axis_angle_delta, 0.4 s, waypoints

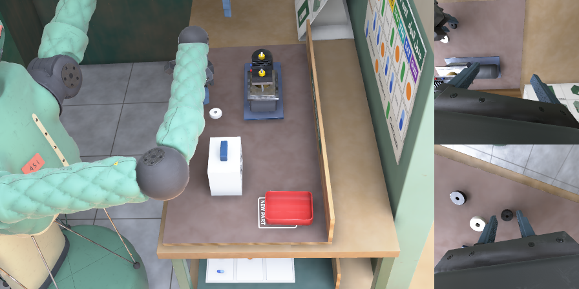R 485 390 40, 0 0 -100, -71 70 0, 42. L 534 619 237, 0 0 -100, 0 100 0, 110. Camera 1005 -724 1125, -27 62 -73, 95 31 -9

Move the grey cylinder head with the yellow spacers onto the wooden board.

right position: 3.8 0.7 7.4; rotation: -0.01 0.02 -1.00 5.6; gripper: 8.2
left position: 0.0 0.0 0.0; rotation: 0.59 -0.81 -0.03 0.1
